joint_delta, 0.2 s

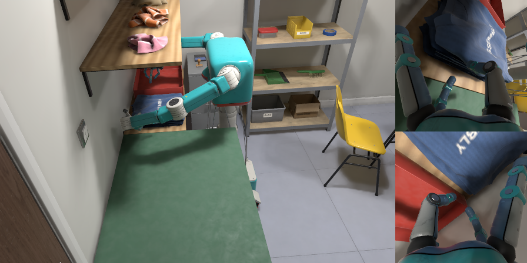R joints 80 34 -54 93 74 -103 70, 501 -95 221, 20 1 -98, 98 0 20, 28, tips 0 -21 123, 96 0 109, 0 21 123, -96 0 109. L joints 66 40 -70 36 -36 86 -106, 552 216 84, -21 -82 -53, -12 -52 85, 34, tips 0 23 123, 96 0 108, 0 -24 124, -93 0 111. Torso joints 476. Base. Camera 230 1699 1112, -1 -80 -61, -100 4 -4

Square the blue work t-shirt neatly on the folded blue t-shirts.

R500500500500500500500499t500500500i500500500m500500500r500500500 L501503499503499500502499t500500500i500500500m500502500r497500497 B500500500
